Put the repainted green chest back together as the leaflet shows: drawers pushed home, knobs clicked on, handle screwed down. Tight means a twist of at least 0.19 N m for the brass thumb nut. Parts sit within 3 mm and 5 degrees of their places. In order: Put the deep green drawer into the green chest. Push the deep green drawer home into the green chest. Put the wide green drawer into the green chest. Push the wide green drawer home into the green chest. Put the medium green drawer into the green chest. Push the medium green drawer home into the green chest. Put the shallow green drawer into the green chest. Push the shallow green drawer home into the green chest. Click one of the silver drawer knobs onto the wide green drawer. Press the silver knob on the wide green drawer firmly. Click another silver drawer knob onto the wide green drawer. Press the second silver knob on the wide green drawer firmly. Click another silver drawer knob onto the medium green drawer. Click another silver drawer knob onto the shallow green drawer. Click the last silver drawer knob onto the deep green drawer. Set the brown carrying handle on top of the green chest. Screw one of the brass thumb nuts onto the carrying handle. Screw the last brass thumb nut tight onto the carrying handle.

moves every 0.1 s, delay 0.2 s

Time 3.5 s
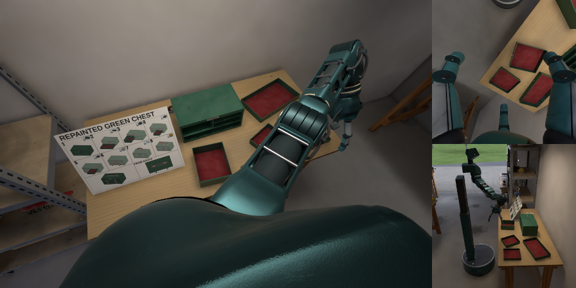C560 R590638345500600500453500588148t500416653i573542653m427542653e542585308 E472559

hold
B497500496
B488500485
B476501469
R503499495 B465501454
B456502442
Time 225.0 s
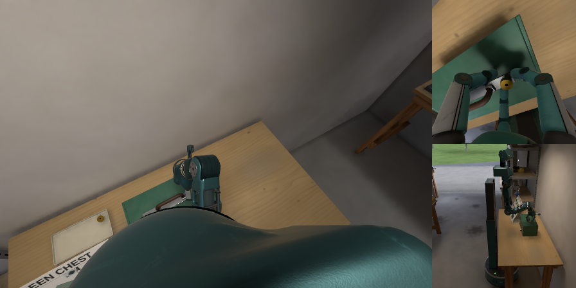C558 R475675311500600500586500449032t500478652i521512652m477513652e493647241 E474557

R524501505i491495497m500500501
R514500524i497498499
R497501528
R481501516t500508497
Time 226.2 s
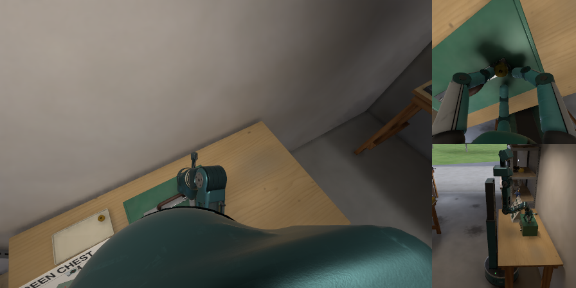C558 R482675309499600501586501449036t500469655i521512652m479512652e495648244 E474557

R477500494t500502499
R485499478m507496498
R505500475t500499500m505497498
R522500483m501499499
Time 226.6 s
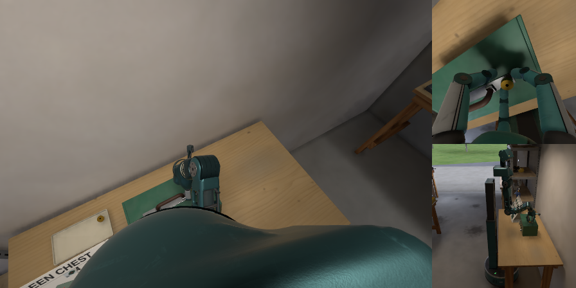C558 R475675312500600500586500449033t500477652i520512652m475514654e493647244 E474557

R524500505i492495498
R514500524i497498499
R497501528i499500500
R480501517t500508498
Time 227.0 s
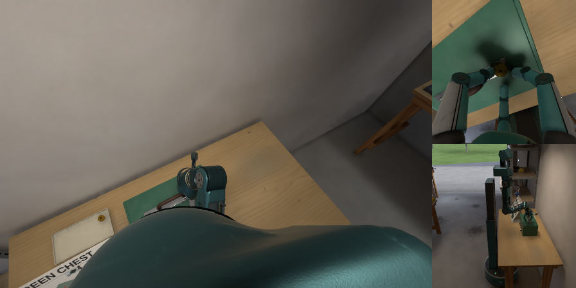C558 R482675309499600501586501449036t500469654i521512652m480512652e495648244 E474557

R477500494t500502500
R484499478
R505500475m505497499
R522501483t500499500m501499500
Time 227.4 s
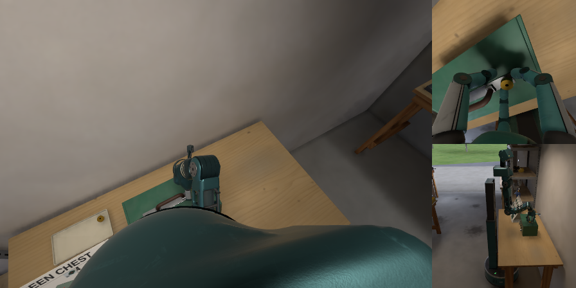C558 R476675312500600500586500449034t500477652i520512652m475514653e493647244 E474557

R524500505i492495497
R514500524i497498499
R497501528t500507498i499500500
R480501517t500508498
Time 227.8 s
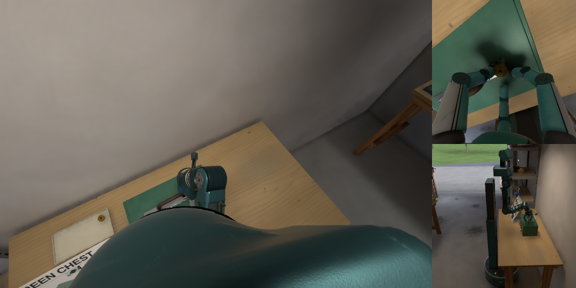C558 R481675307499600500586501449036t500470654i521512653m479512652e494648240 E474557

R477500494t500502500
R484499478m507496498
R504500475
R522501484m501499500
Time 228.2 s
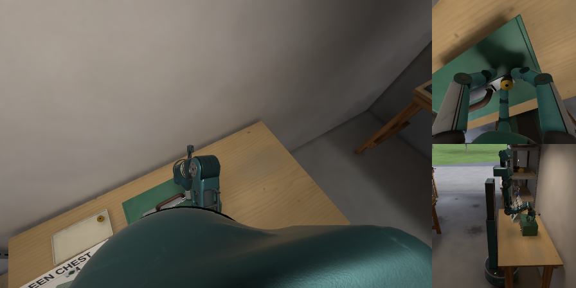C558 R476676312500600500586500449034t500477652i521512652m475514653e493647243 E474557

R524500505i491495497
R514500524i497498499
R497501528i499500500
R480501516t500508497
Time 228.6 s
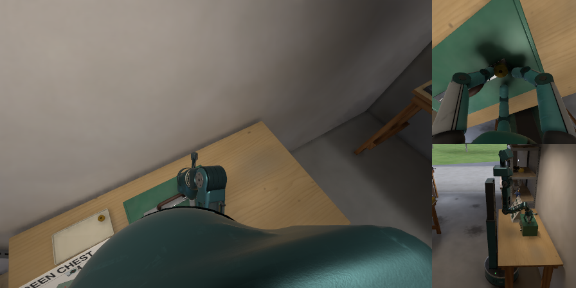C558 R481675307499600500586501449036t500470654i521512653m479512653e494648240 E474557

R477499494t500502499
R485499478i501500500m507496498
R504500476t500499501m508495497
R521501484m502499499
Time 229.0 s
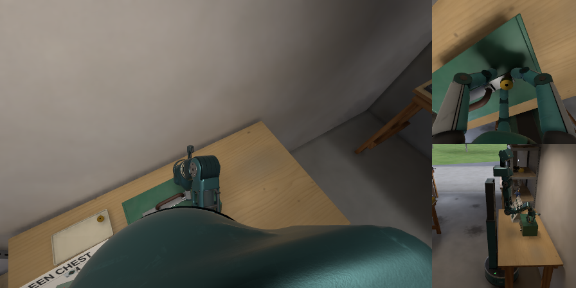C558 R476676312500600500586500449035t500477652i521512653m473515654e493647243 E474557

R523500505t500499500i492495497
R517500523i497498499
R512501523t500506498
R506501511t500508497
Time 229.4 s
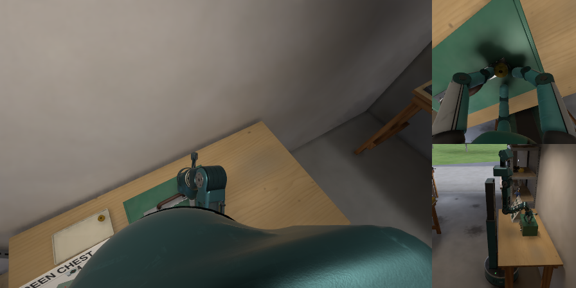C558 R481676307499600500586501449036t500470654i522513653m480512652e495648240 E474557

Rt500503499i501500500
hold
Rt500499500
Rt500499500
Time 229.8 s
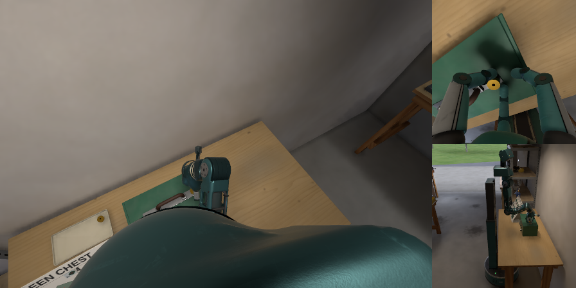C558 R483676312500600500586500448031t500477652i521512652m480512652e494647243 E474557

Rt500499500
R500501501t500500501
hold
hold
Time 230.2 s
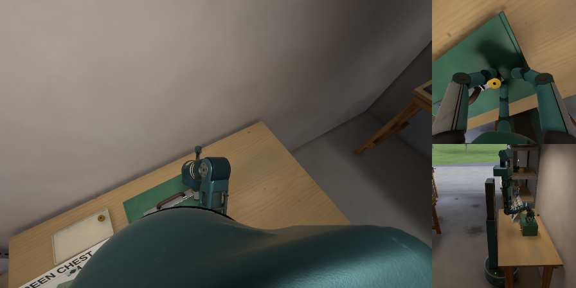C558 R484676312500600500586500448032t500475652i521512652m480512652e494647244 E474557

hold
hold
R485500505
R473500506
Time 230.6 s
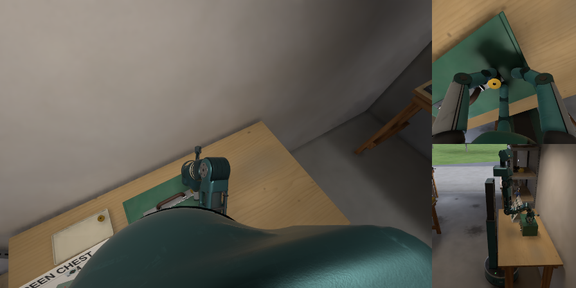C558 R483676313500600500586500448032t500476653i521512652m480512652e494647244 E474557

R474499492
R485500478
R506501477
R523501483i494496499
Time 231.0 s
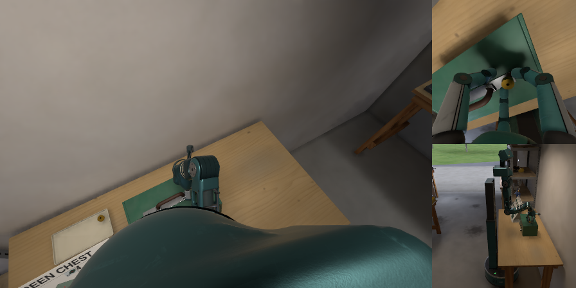C558 R475676312500600500586500449034t500476653i521512652m477514653e493647244 E474557

R524500503i490494498
R513500522i496498499
R496501527t500507498i499500500
R480501517t500508497
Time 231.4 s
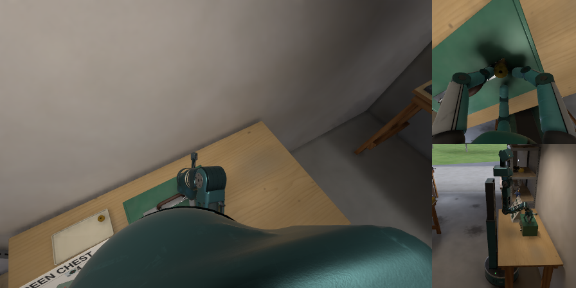C558 R481676307499600500586501449036t500470654i521512653m479512652e494647239 E474557

R477500495t500502499
R485499478
R504499476t500499501m508495498
R521501483i495497498m503498499
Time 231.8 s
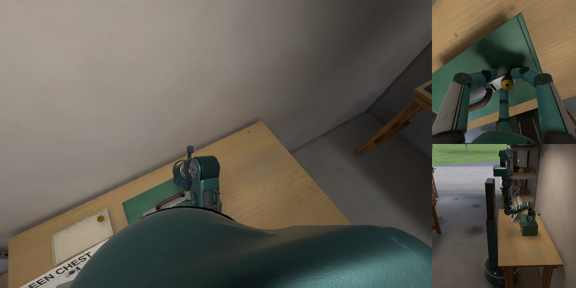C558 R475676310500600500586500449035t500477652i522513653m475514654e493647241 E474557

R523501505i491495497m501500500
R514500523i497498499
R497500528t500505498i499500500
R480501517t500507497
